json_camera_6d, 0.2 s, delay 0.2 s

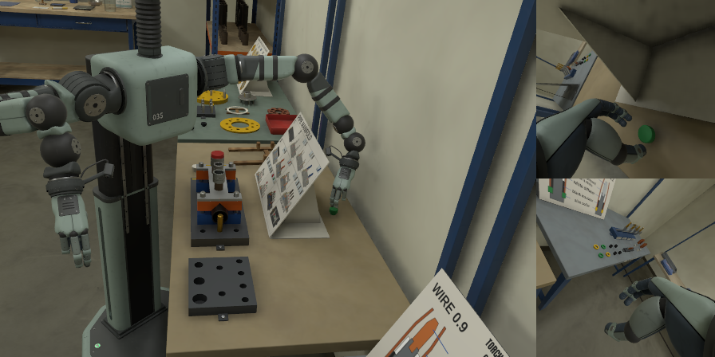R -357 143 869, -8 88 46, 40 46 -80, 40, tips 13 13 105, 20 66 106, 6 65 105, -9 34 55. L 230 74 1525, -5 84 53, 37 -48 79, 41, tips 12 -13 104, 20 -66 105, 5 -66 105, -8 -34 56. Base. Camera 808, 8 -88 -46
{"right": {"position": [-0.357, 0.143, 0.869], "rotation": [0.914, -0.118, 0.388, 0.397, 0.457, -0.796], "gripper": 0.040, "thumb": [0.013, 0.013, 0.105], "index": [0.020, 0.066, 0.106], "middle": [0.006, 0.065, 0.105], "ring": [-0.009, 0.034, 0.055]}, "left": {"position": [0.230, 0.074, 1.525], "rotation": [-0.926, -0.236, 0.295, 0.375, -0.480, 0.793], "gripper": 0.041, "thumb": [0.012, -0.013, 0.104], "index": [0.020, -0.066, 0.105], "middle": [0.005, -0.066, 0.105], "ring": [-0.008, -0.034, 0.056]}, "base": [0.000, 0.000, 0.000]}

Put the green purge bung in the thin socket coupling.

{"right": {"position": [-0.357, 0.143, 0.869], "rotation": [0.914, -0.117, 0.388, 0.397, 0.457, -0.796], "gripper": 0.040, "thumb": [0.013, 0.013, 0.105], "index": [0.020, 0.066, 0.106], "middle": [0.006, 0.065, 0.105], "ring": [-0.009, 0.034, 0.055]}, "left": {"position": [0.225, 0.093, 1.537], "rotation": [-0.926, -0.240, 0.293, 0.375, -0.474, 0.797], "gripper": 0.040, "thumb": [0.013, -0.012, 0.104], "index": [0.020, -0.066, 0.105], "middle": [0.006, -0.067, 0.105], "ring": [-0.008, -0.034, 0.056]}, "base": [0.000, 0.000, 0.000]}
